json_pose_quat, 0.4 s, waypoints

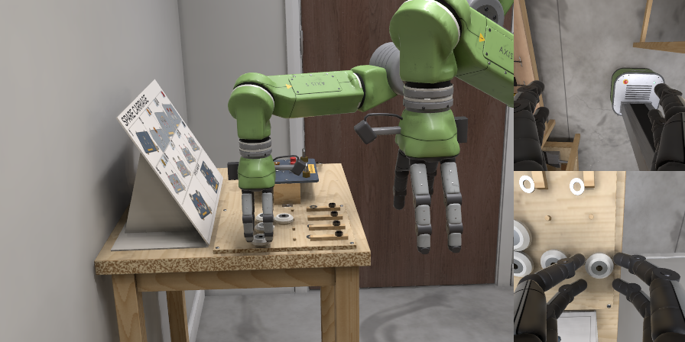R 609 9 857, 0 0 -100, 2 100 0, 33, tips 18 -24 147, 18 25 147, -18 24 146, -18 -24 147. L 385 364 1009, 0 0 -100, 0 -100 0, 126, tips 18 74 147, 18 -74 147, -18 -74 147, -18 74 147. Base. Camera 584 1164 1336, 2 -95 -30, -100 -1 -5
{"right": {"position": [0.609, 0.009, 0.857], "rotation": [0.001, 0.012, 1.000, 0.000], "gripper": 0.033, "thumb": [0.018, -0.024, 0.147], "index": [0.018, 0.025, 0.147], "middle": [-0.018, 0.024, 0.146], "ring": [-0.018, -0.024, 0.147]}, "left": {"position": [0.385, 0.364, 1.009], "rotation": [0.000, -1.000, 0.000, 0.001], "gripper": 0.126, "thumb": [0.018, 0.074, 0.147], "index": [0.018, -0.074, 0.147], "middle": [-0.018, -0.074, 0.147], "ring": [-0.018, 0.074, 0.147]}, "base": [0.000, 0.000, 0.000]}

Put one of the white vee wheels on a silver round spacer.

{"right": {"position": [0.608, 0.009, 0.843], "middle": [-0.018, 0.024, 0.147], "ring": [-0.018, -0.025, 0.147]}, "left": {"position": [0.386, 0.365, 1.009], "rotation": [0.000, -1.000, 0.000, 0.000]}}
